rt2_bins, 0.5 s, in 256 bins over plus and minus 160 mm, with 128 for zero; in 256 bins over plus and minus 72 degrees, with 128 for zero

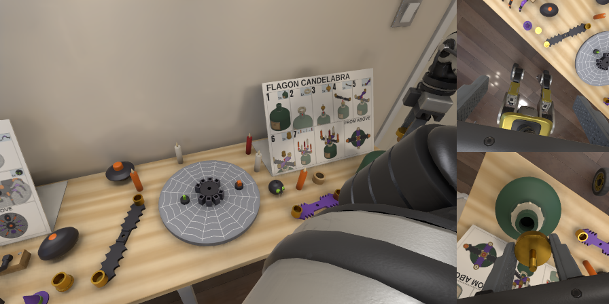R 56 -718 983, 1 0 -100, -26 97 0, 42. L 399 63 1299, 0 0 -100, 0 -100 0, 110. Base. Head -48 41. Camera 96 -63 1320, 50 -56 -66, -74 -67 0

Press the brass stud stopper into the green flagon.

0 118 121 120 128 128 122 188 128 128 128 128 128 128 0 128 128 128 128 128
